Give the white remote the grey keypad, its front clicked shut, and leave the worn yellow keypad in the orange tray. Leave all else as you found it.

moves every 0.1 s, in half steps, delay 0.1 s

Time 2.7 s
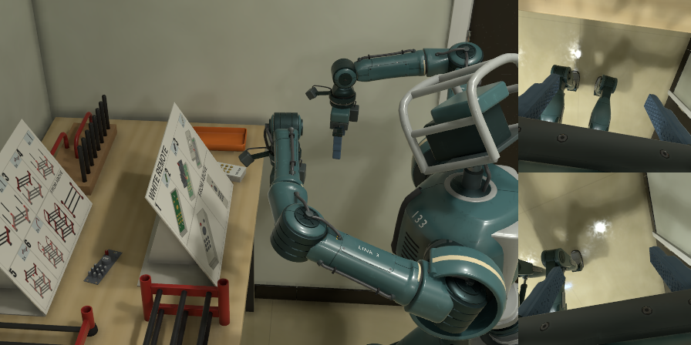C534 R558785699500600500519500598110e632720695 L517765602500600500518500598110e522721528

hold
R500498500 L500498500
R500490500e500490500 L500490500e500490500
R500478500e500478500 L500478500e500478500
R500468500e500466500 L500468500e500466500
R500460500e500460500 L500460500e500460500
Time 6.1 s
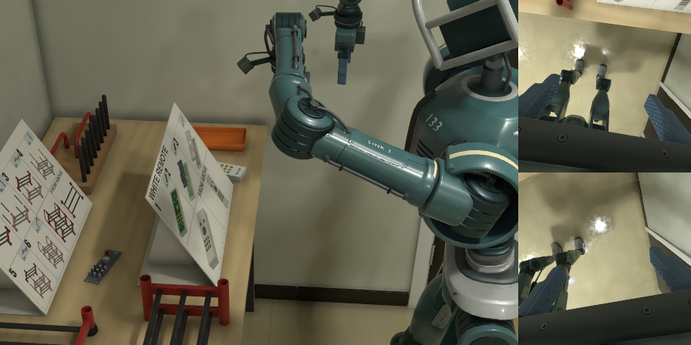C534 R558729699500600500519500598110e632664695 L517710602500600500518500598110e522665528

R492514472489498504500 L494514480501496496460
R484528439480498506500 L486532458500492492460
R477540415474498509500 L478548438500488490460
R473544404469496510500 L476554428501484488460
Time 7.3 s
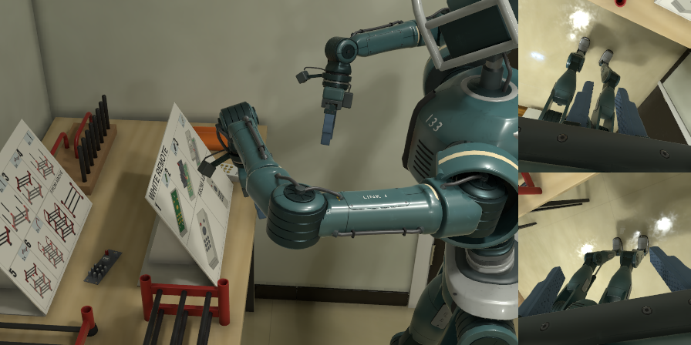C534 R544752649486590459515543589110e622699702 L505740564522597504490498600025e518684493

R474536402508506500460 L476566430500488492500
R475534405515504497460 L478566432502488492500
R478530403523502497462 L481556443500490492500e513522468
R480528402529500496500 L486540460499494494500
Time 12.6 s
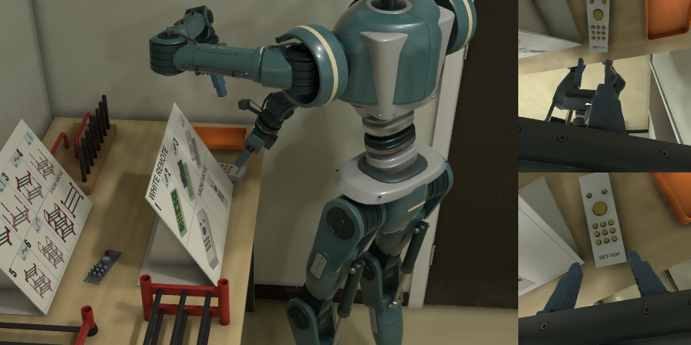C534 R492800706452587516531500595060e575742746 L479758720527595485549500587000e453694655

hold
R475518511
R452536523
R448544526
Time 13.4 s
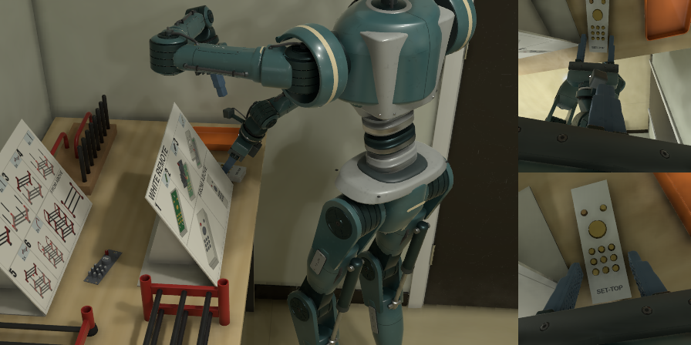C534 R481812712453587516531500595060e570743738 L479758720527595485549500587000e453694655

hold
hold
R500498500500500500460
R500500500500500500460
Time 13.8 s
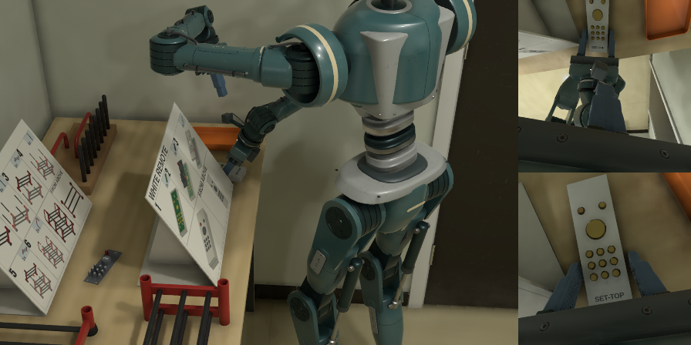C534 R481814711452587516531500595060e570744737 L479758720527595485549500587000e453694655

R500500500500500500460
R500500500500500500490
R502498502500500500490 L500504500
R505486505500502500490 L500526502
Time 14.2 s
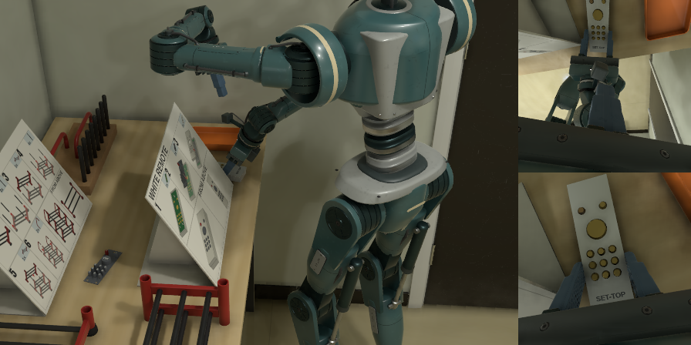C534 R481814712453587516531500595051e570744737 L479758720527595485549500587000e453694655

R512472509500504500500e507490524 L501552504
R519476514500514500500e510494522 L503576507
R526488520500524500500 L501588506500502500500
R527500518500528500500 L501596506
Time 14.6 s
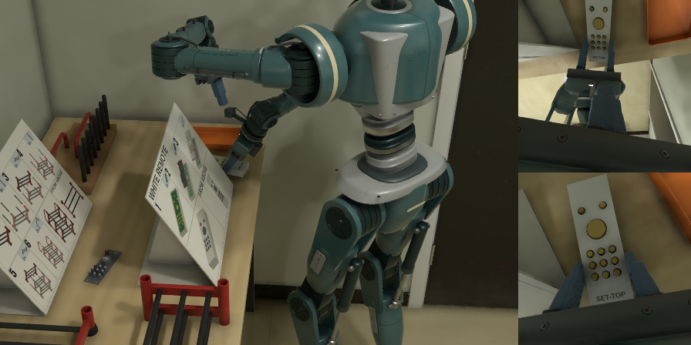C534 R483810713454587518536500593051e571742741 L479767721527595485549500587000e454699657

R523510515500524500500 L501596506
R518520512 L501598506e516542520
R510522508 L501594504
R505516503 L501576504
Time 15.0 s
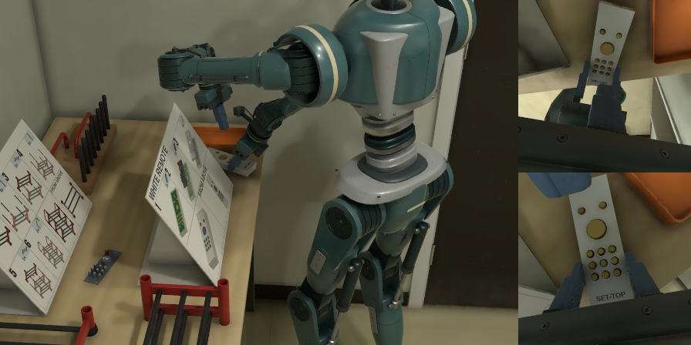C534 R488813717457587525550500587051e574745741 L479791722527595484550500587000e458711663

R502506500 L502556500
L500530500
hold
hold
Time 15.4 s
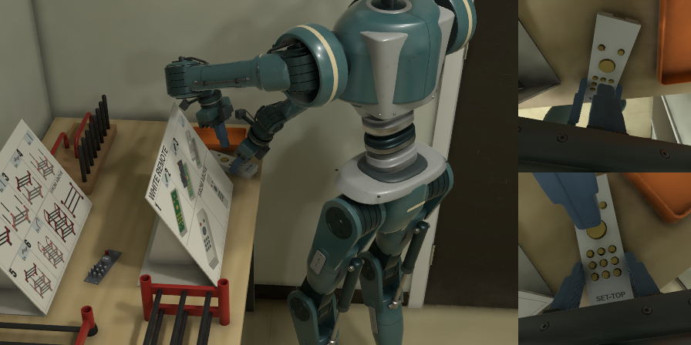C534 R489814717457587525550500587051e575746740 L480801723527595484550500587000e460715664

hold
hold
L500516498
L503530497500498500500
L503534497
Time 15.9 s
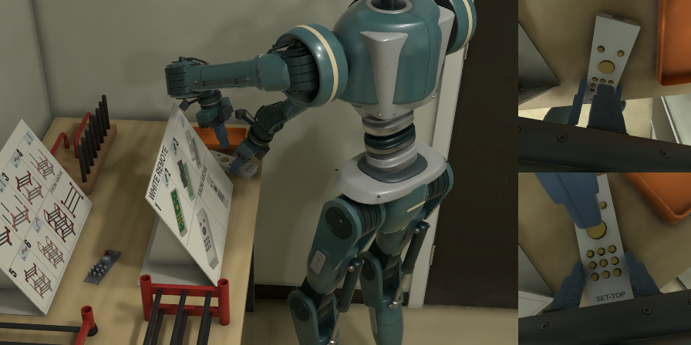C534 R489814717457587525550500587051e575746740 L480803722527595485550500587000e461717664

L502528498
L502524498
L502520500
L500516500
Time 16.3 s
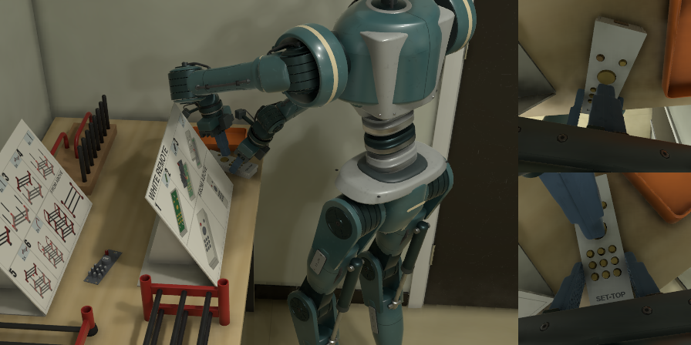C534 R489814717457587525550500587051e575746740 L480808722527595485549500587000e462720665

L500514500
L500522498
L502528498
R500494500 L503530497
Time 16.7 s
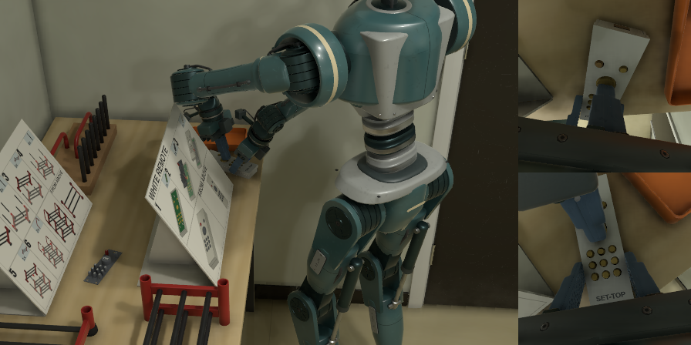C534 R489814717457587525550500587051e575746740 L480811722527595485549500587000e463721666

R500488498
R500484498
R498490502
hold
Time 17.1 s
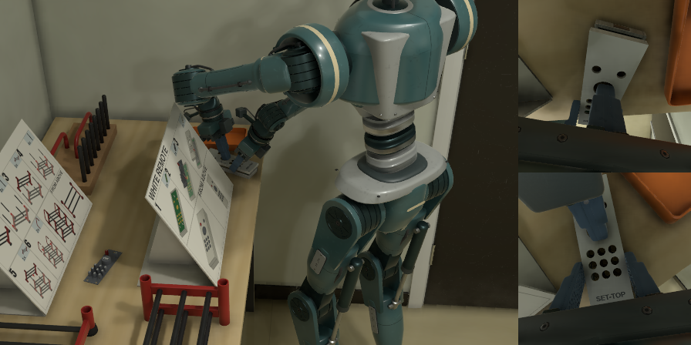C534 R489812717457587525550500587051e575745741 L480811722527595485549500587000e463721666

hold
R497496503
hold
L503526497
L501508496e498496502
R497492503 L498484498
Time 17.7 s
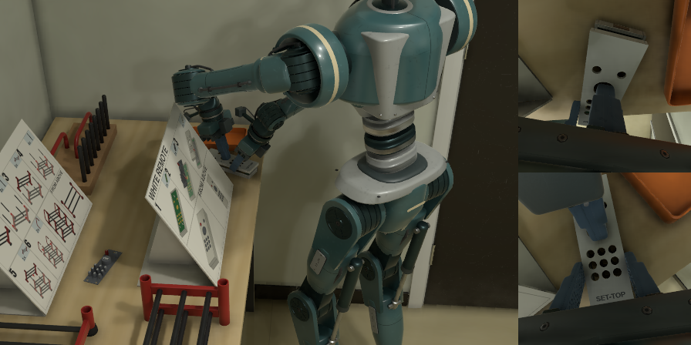C534 R489812717458587524550500587051e575745741 L480811722527595485549500587000e463722666

R505476503 L496452499
R520464500 L495428503502500500540
R544464497500508500500e523494527 L495430503500500500540
R566470498500516500500e533502527 L496446501500500502540
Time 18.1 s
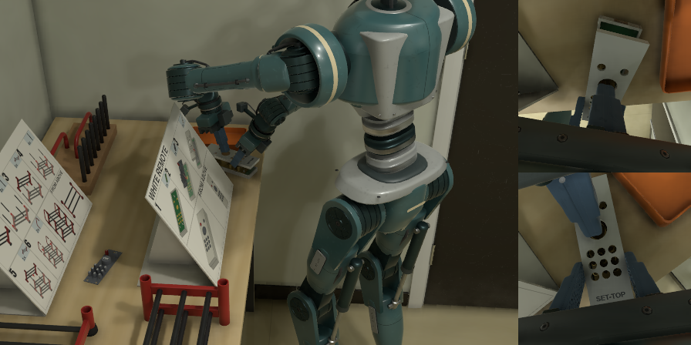C534 R491808717457587525550500587051e576745744 L479802722527595485549500587000e460716664

R586482498500522500500e546514524 L500470498506500511540
R597494498500528500500 L508494493512500521534
R598500498500530500500 L521518488513500525500
R595500498500530498500 L528532485515500526500
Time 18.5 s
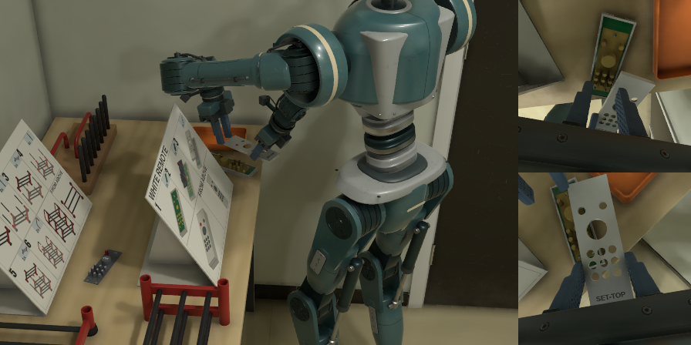C534 R507803717460586531562501578051e585747749 L480795722519598489549500587035e457711661

R578500498500524498500 L530534484513500523500e499500496
R556500497502518500500 L526528485512500519500
R529502498 L516516493508500512500
R510502500
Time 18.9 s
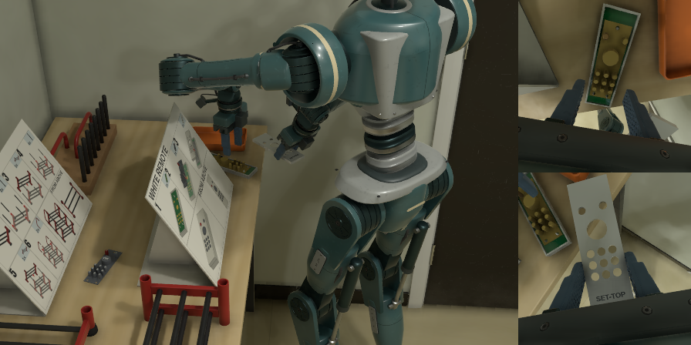C534 R523802716467586538575500566051e595751749 L485801719502600499549500587051e457711659

hold
hold
L500526500500500500497
L500550502
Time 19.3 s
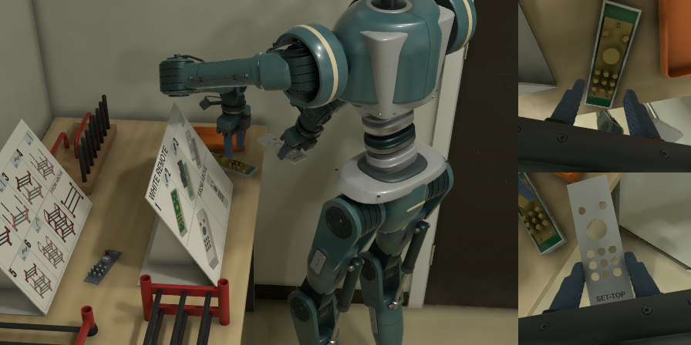C534 R525803716467586538576500565051e596752749 L486802719500600500549500587051e457711659

L500556502
L498544502
L500526500
hold
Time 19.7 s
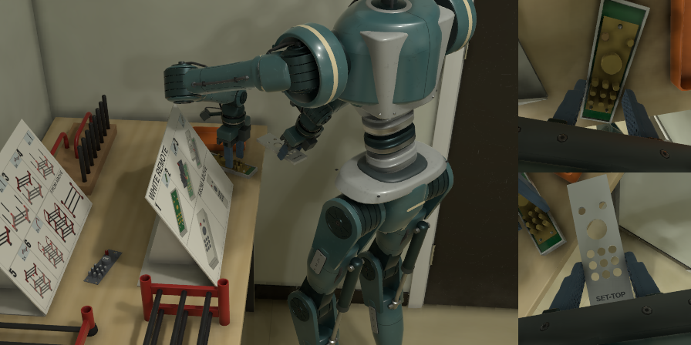C534 R525803716467586538576500565051e596752749 L486812719500600500549500587048e459717661

hold
L498500500500500500484
hold
hold
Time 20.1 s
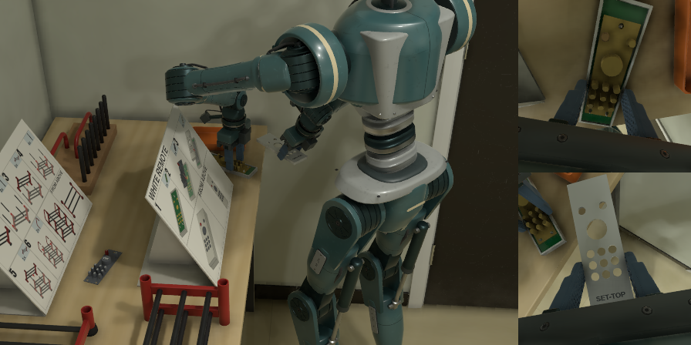C534 R525803716467586538576500565051e596752749 L486813719500600500549500587042e460718661

hold
L500496500
L499478506
L497458516500498500500e494474509
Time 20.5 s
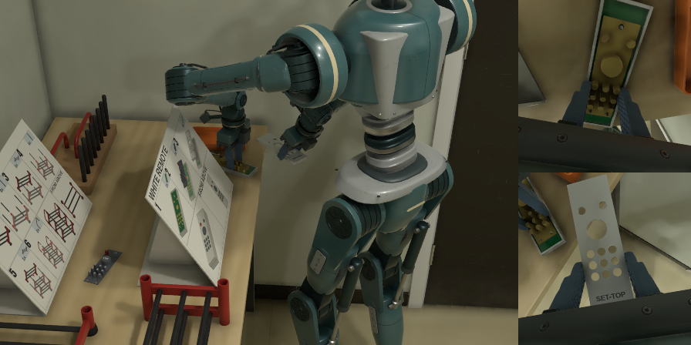C534 R525803716467586538576500565051e596752749 L486813719500600500549500587035e460718661

L494452538500494500500
L492458560500490500500
L485472579498480500500
L484488587500470500500
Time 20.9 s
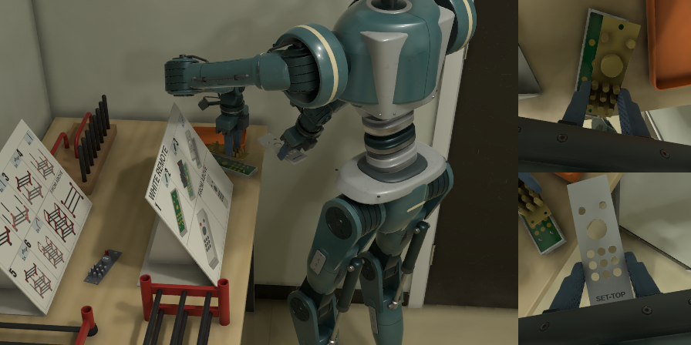C534 R525803716467586538576500565051e596752749 L484804726500600500546500589035e460713665

L485500589500464500500
L486506587502464500500
L486510575502478500500
L490514559
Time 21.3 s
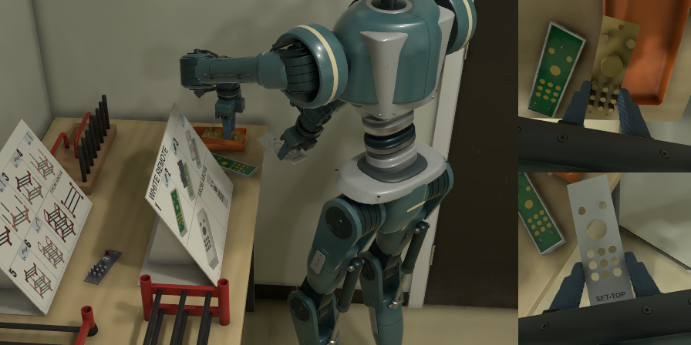C534 R525803716467586538576500565051e595752749 L481804747501600500521500598035e471718681

L493510533
L498504512
hold
hold
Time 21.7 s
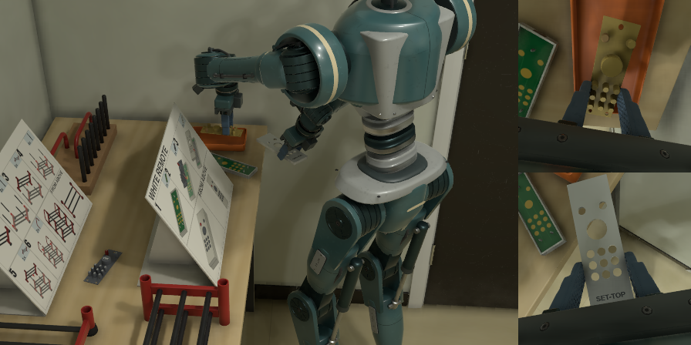C534 R525803716467586538576500565051e595752749 L480805753500600500520500598035e475719684

L491520504
L482540506500498502500
L485546505
L491536504
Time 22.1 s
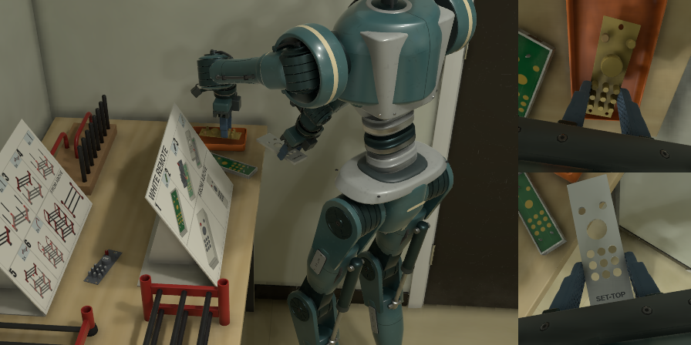C534 R525803716467586538576500565051e596752749 L478809753500600500519500598035e478722686

L498522502
L500510500500500500511
hold
hold
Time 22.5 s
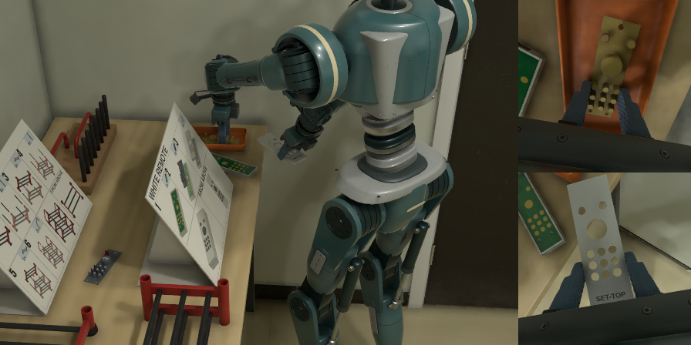C534 R525803716467586538576500565051e596752749 L477815754500600500519500598038e482725687

hold
hold
hold
L493470494500502500508e473474490
L483442486500506500500e450454477
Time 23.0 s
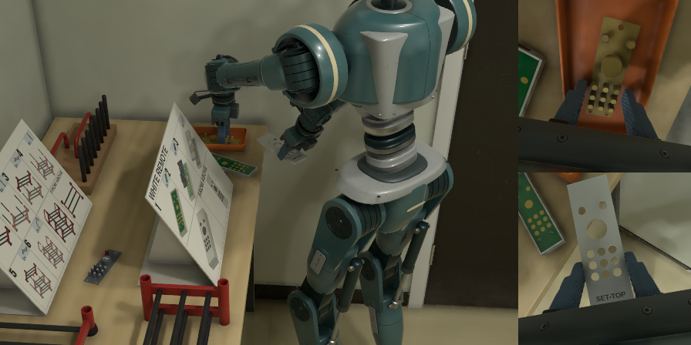C534 R525803716467586538576500565051e596752749 L477813753500600500520500598049e480723687

L460428469500512500500
L443434451500518500500
L430432442500520500500
L433434439498522498500
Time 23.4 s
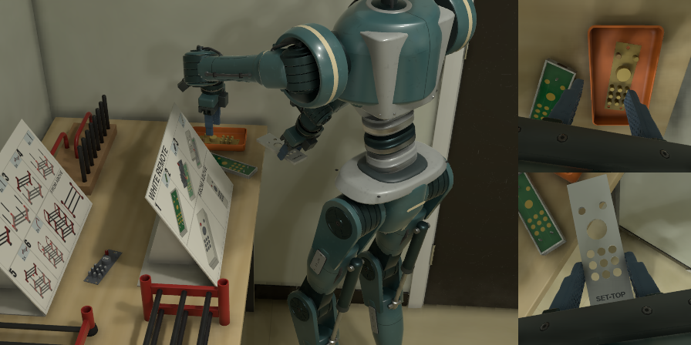C534 R525803716467586538576500565051e596752749 L467800746499600500529500596054e469715679

L433436439498522498500
L433438439500522500500e457456434
L432438436500524500500e463456435
L434440435500524500500e469462434
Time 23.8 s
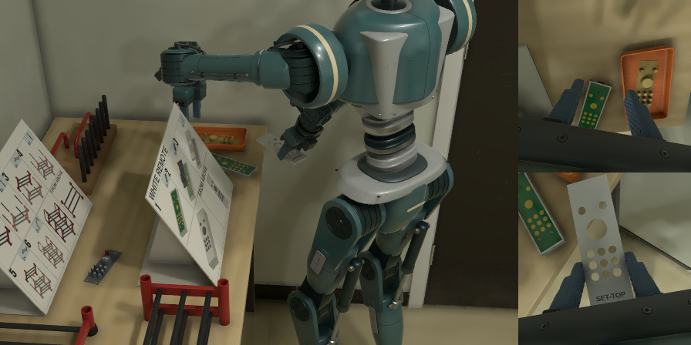C534 R525803716467586538576500565051e596752749 L451784731500600500546500589054e456704661

L435442431500524500500
L436446427498526500500
L436452425498526500500
L437458421500526502500
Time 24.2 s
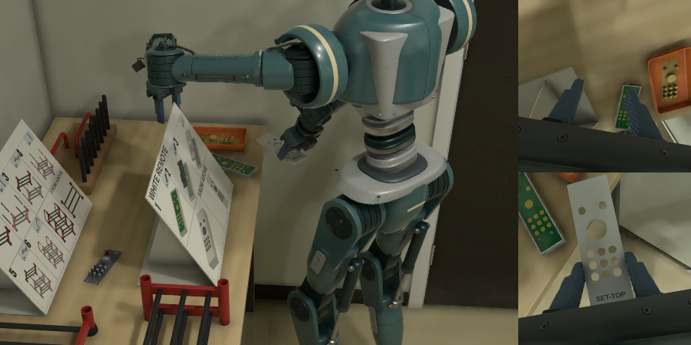C534 R525803716467586538576500565051e596752749 L438773716500600500562500578054e451698645

L441468412500528500500
L446480409500528500500e498486422
L451496402498528500500e502488423
L460510400498528500500e506492424
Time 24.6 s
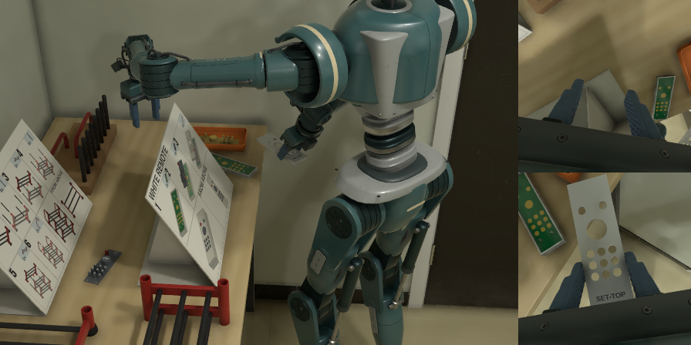C534 R525802716467586538576500565051e596751749 L427768699500600501575500566054e450696632

Re495498503 L469520397500530500500
L475526395500530500500
L482532394500530500500
L483538396500532502500
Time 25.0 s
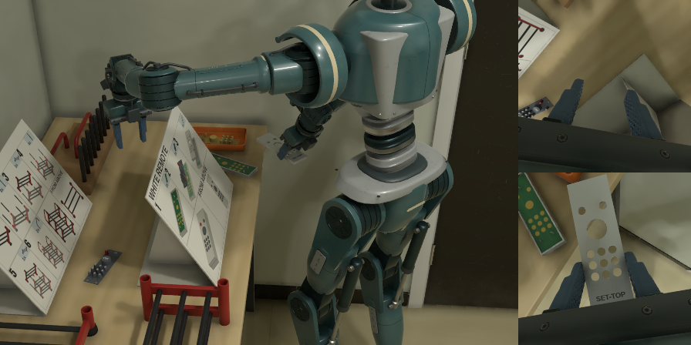C534 R525803716467586538576500565051e595751750 L421772677500600500588500548054e452695615

L482540400500532502500
L482542400500532500500
L482544400500532500500
L482546400500534500500
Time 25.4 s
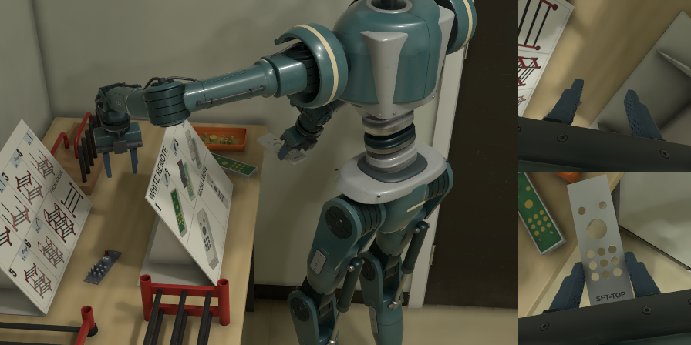C534 R525803716467586538576500565051e595751749 L417781656500600500596500526054e457696602

L482546402498534500500
L480548400498536500500
L479548404500536500500
L478550401500536502500
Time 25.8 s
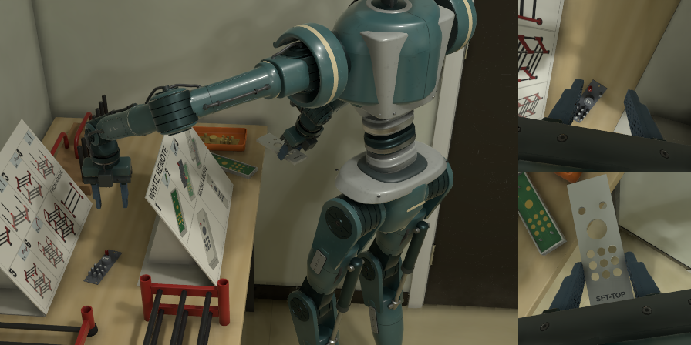C534 R525803716467586538576500565051e595751749 L412792632501600500600499498054e462696593

L479550404500536502500
L479548406500538500500
L480540420500532500500
L484532439500524502500
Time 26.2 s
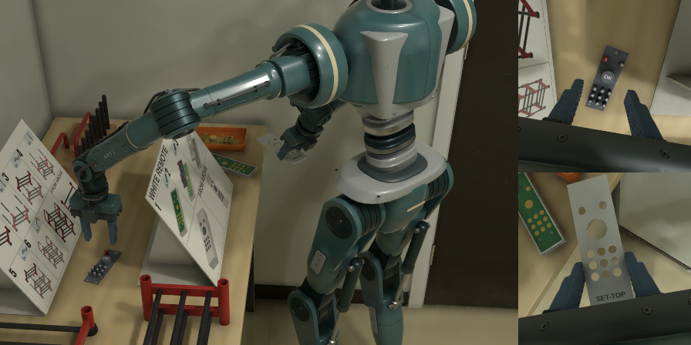C534 R525803716467586538576500565051e595751749 L408802612500600500596500473054e462698594

L493518468500514502500
hold
hold
hold
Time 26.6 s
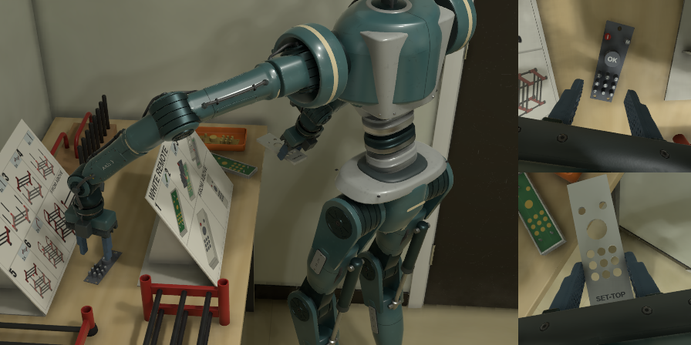C534 R525803716467586538576500565051e595751749 L407804608500600500594500467054e461699594

L502526498500500500494
L505550497
L505556497
L502546498
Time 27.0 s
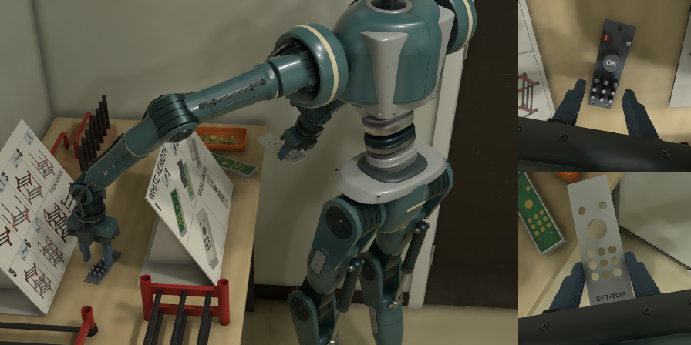C534 R525803716467586538576500565051e595751749 L408811608500600500594500467048e460702597

L502526500
hold
L500500500
L500500500500500500484
hold
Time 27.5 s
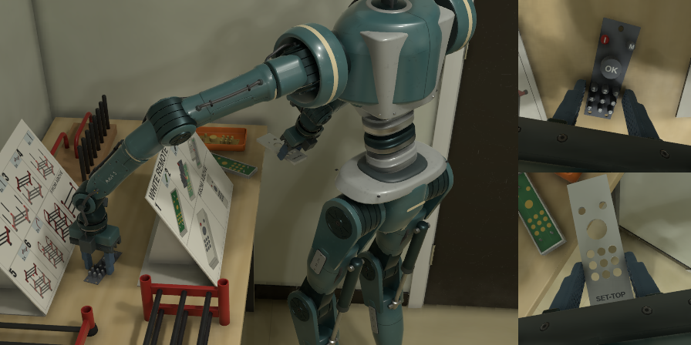C534 R525803716467586538576500565051e595751749 L408815608500600500594500467048e459706600

hold
hold
L502496500
L503478507
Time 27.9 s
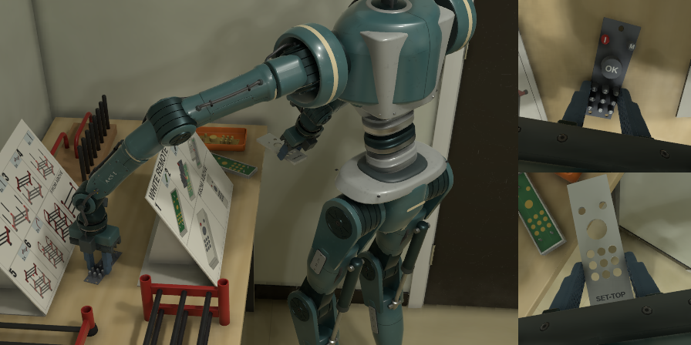C534 R525803716467586538576500565051e595751749 L408815608500600500594500467035e459706600

L502456519500498500500
L507440546500494500500
L513432572500490498500
L517428585500490498500
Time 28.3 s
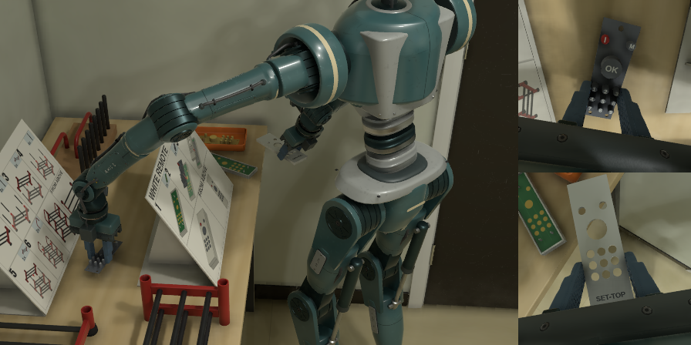C534 R525803716467586538576500565051e595751749 L409808613500600500595500469035e460701596

L516428587500490500500
L518428588500488500500
L521428586500486500500
L521426586500486498500
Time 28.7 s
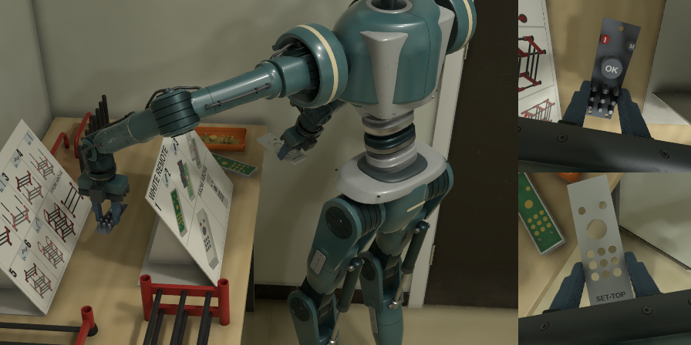C534 R525803716467586538576500565051e595751749 L412792631500600500597500477035e462696593

L521424584500486498500
L523426583500486498500
L525424583500486500500
Re498500500 L526424581500484500500e484488527
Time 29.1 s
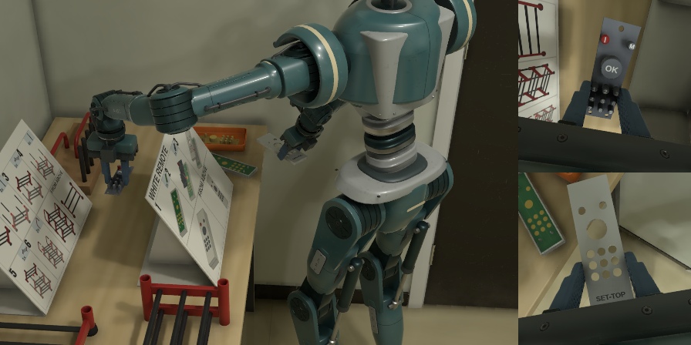C534 R525803716467586538576500565051e595751749 L417777649500600500599500487035e461695594

L528424580500484500500
L531420578500484500500
L535422577500482498500
L537422575500480498500
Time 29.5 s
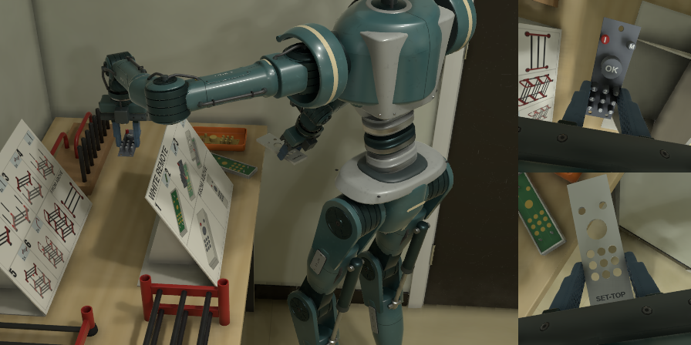C534 R525803716467586538576500565051e595751750 L423760666499600500600501499035e457693601

L542424572500480500500
L551424568500480500500
L560428566500480500500
L573444562500480498500
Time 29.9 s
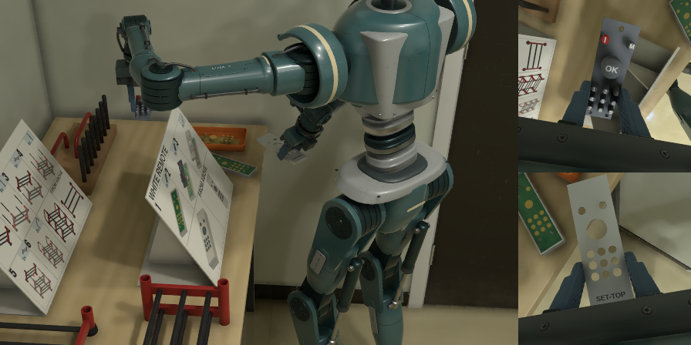C534 R525803716467586538576500565051e595751750 L432743681499600500599501513035e454690610

L585462563500478498500e489476551
L591486564500476500500
L588508566500476500500
L585538561500476498500
